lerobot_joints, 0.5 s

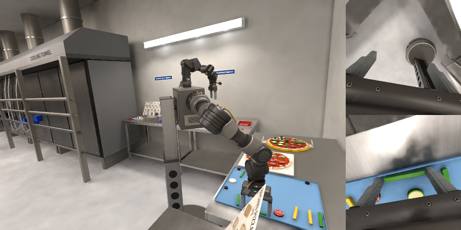R joints 82 98 -124 102 -50 -7 41, 213 -639 17, 0 0 -100, -76 65 0, 94. L joints -11 136 21 124 -65 39 147, 378 415 411, 0 0 -100, 0 -100 0, 110. Torso joints 844. Base. Camera -178 -1303 624, 8 98 -20, 99 -10 -8
{"right_j1.pos": 82.5, "right_j2.pos": 98.4, "right_j3.pos": -123.7, "right_j4.pos": 102.3, "right_j5.pos": -49.5, "right_j6.pos": -7.1, "right_j7.pos": 41.4, "right_grip.pos": 85, "left_j1.pos": -10.8, "left_j2.pos": 135.8, "left_j3.pos": 21.3, "left_j4.pos": 124.3, "left_j5.pos": -64.6, "left_j6.pos": 38.6, "left_j7.pos": 146.7, "left_grip.pos": 100, "t1.pos": 844.5, "forward.pos": 0.0, "left.pos": 0.0, "turn_left.pos": 0.0}

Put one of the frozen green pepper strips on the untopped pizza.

{"right_j1.pos": 82.4, "right_j2.pos": 98.3, "right_j3.pos": -123.7, "right_j4.pos": 102.2, "right_j5.pos": -49.5, "right_j6.pos": -7.0, "right_j7.pos": 41.4, "right_grip.pos": 74, "left_j1.pos": -10.8, "left_j2.pos": 135.8, "left_j3.pos": 21.3, "left_j4.pos": 124.3, "left_j5.pos": -64.6, "left_j6.pos": 38.6, "left_j7.pos": 146.7, "left_grip.pos": 100, "t1.pos": 844.4, "forward.pos": 0.0, "left.pos": 0.0, "turn_left.pos": 0.0}
